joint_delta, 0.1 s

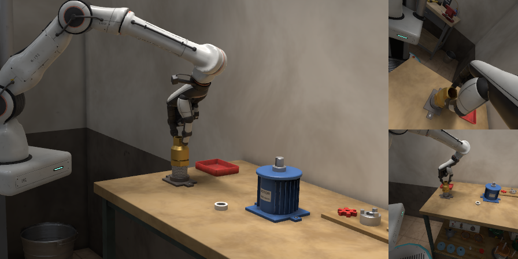R joints -24 36 76 -6 110 -166, 516 313 148, 1 -1 -100, -85 52 -1, 20, tips 23 37 176, 21 94 179, 9 64 89, -14 61 80, -31 59 72. Torso joints 498. Base. Camera 1475 -1475 585, -44 87 -20, 89 46 2

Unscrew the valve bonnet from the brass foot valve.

R501495506510490516501t500499500i500501500m500499500r500500500l501500500 B500500500
